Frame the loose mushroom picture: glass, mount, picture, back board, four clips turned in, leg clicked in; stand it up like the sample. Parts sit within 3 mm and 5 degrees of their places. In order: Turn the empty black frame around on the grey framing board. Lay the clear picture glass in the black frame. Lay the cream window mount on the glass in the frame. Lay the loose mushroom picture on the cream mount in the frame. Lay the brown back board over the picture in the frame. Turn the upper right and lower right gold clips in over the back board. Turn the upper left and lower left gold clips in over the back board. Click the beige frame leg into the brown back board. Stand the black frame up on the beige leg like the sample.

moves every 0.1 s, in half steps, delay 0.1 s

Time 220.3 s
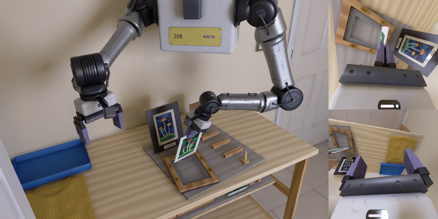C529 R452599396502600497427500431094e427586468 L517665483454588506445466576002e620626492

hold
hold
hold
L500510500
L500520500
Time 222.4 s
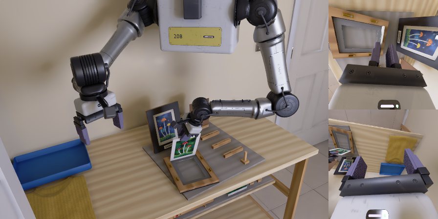C529 R452599396502600497427500431094e427586468 L510670489457588520471466589022e612628483

hold
L502504496500500500517
L507518477
L513532458
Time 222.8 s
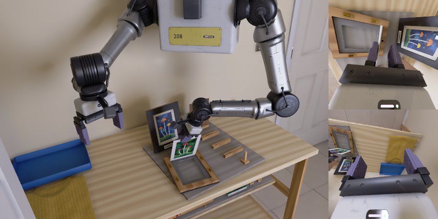C529 R452599396502600497427500431094e427586468 L510671489457588520471465589029e612628483

L517538449
L516540450
L516544452
L514548456
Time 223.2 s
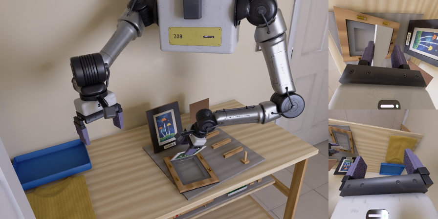C529 R452599396502600497427500431094e427586468 L514680478457588520471466589045e614627477

L513550460
L510554465
L511554470
L507552477
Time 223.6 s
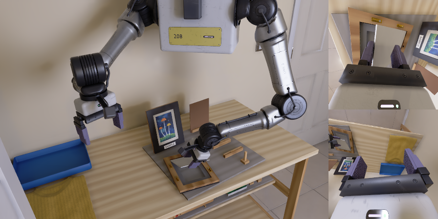C529 R453599396502600497427500431094e427586468 L516691470457588520471466589045e614626473

L506546485
L503538488
L502534490
L504534491
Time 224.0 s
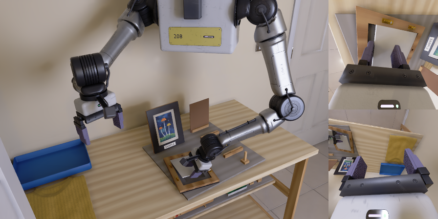C529 R453599396502600497427500431094e427586468 L517701466457588520471465589045e611627471

L504522491
L504506491
L503498488
L503500488
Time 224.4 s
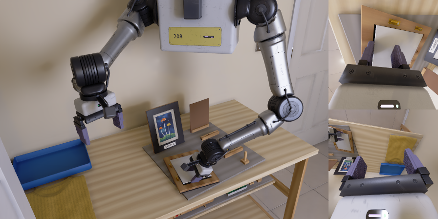C529 R452599396502600497427500431094e427586468 L518704464457588520471466589045e610627470

L503500493
hold
hold
hold
L502480496500500500492
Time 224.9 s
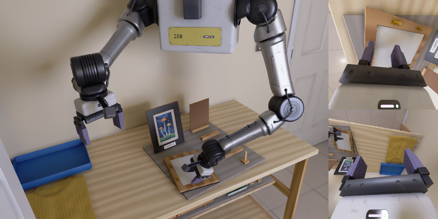C529 R453599396502600497427500431094e427586468 L519704463457588520471466589045e610626469

L502460496
L504458510498498499500
L507466535496498498500
L509466567495496496500
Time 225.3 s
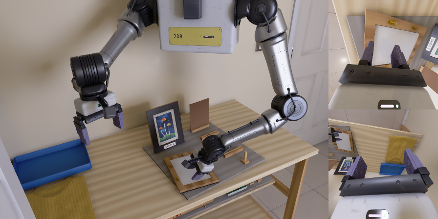C529 R453599396502600497427500431094e427586468 L519698463457588519471466589040e613626469

L512460585493496495500
L513458594493494497500
L513460594493494497500
L513462594493496497500
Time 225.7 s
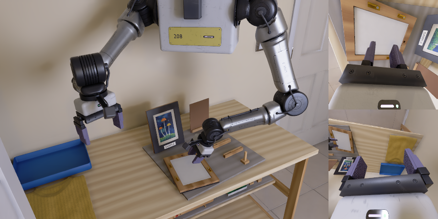C529 R452599396502600497427500431094e427586468 L522689480459590514467471590037e619626481

L513462594493496497500
L514464597491494496500
L514464597491494496500
L512464596493494497500
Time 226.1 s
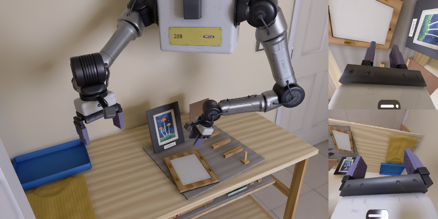C529 R452599396502600497427500431094e427586468 L525681500461592506463478590037e624625499

L513466594493494497500
L514466597492494494500e509478577
L514466597492496494500e505474576
L513466594491496496500e506468578
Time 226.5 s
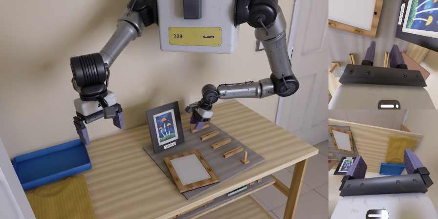C529 R453599396502600497427500431094e427586468 L528673521463593499458484589037e626620517

L514468597493494497500e504464578
L513468599493494497500e503462575
L514468597491494496500e501460570
L514470595491496496500
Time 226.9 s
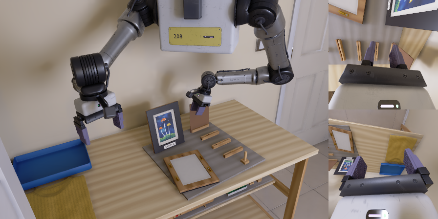C529 R452599396502600497427500431094e427586468 L531666542466594492454491588037e627613534

L514472595493496497500
L512480585494496498500
L510486569494496498500
L507492546
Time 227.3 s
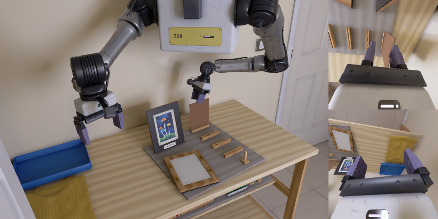C529 R453599396502600497427500431094e427586468 L534660562469594485451497587037e626604547

L505496530498498499500
hold
hold
hold
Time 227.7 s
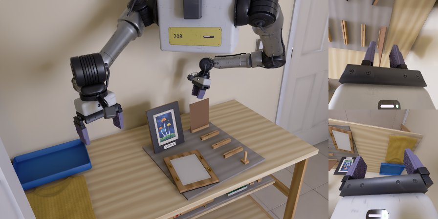C529 R452599396502600497427500431094e427586468 L535659570469594483450499586037e625601551

hold
hold
L502522501
L502544501499500497500e488518488
L500554500
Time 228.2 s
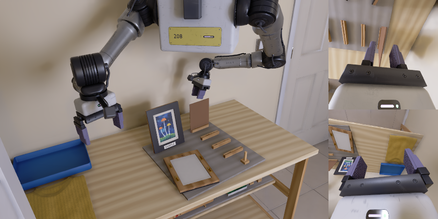C529 R453599396502600497427500431094e427586468 L535661569470594483450499586037e625602550

L500548500
L502530501
hold
hold
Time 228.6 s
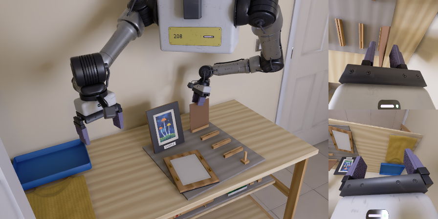C529 R452599396502600497427500431094e427586468 L536671570471594482450500586037e622605548

L500500500500500500463
hold
hold
hold
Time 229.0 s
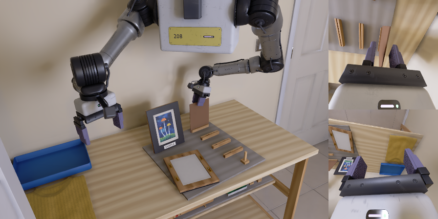C529 R452599396502600497427500431094e427586468 L536671570471594482450500586030e622605548

hold
hold
hold
hold
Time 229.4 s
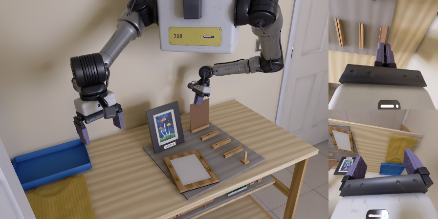C529 R452599396502600497427500431094e427586468 L536671570471594482450500586002e622605548

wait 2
L500476500
L500456496
L504458480
L506474455502500501500
